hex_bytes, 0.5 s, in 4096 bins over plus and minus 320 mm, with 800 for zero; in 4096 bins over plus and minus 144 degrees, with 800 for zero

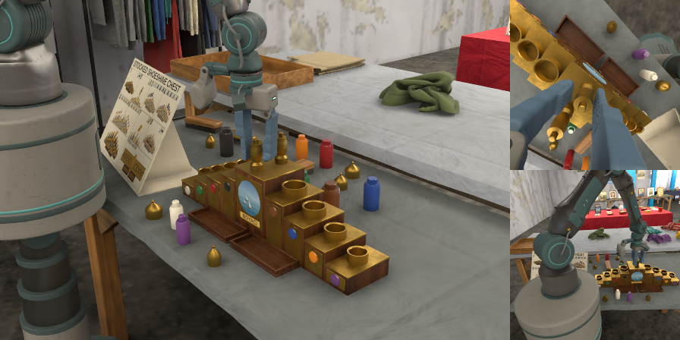R -24 434 1148, 1 100 1, -88 0 48, 36. Base. Camera 1340, -1 38 92, 100 3 0

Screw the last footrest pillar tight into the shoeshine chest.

8537C98027FD8014779AA800800800
